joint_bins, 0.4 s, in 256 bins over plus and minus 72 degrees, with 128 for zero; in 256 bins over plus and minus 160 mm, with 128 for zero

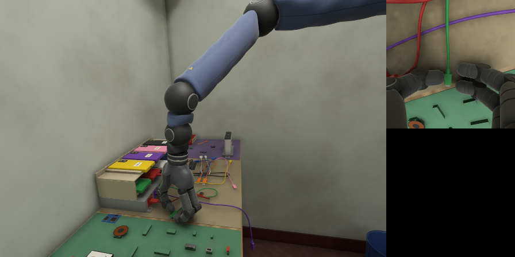R joints 94 4 -128 82 -49 4 1, 812 90 805, 9 5 -99, -98 20 -8, 17, tips 0 -21 158, 15 19 159, -15 19 160. Torso joints 789. Base. Camera 495 499 1200, 49 -84 -23, -87 -49 -5

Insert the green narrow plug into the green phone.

129 128 128 128 128 129 126 29 128 128 128 128 128 128 128 128 128 128 128 128 128
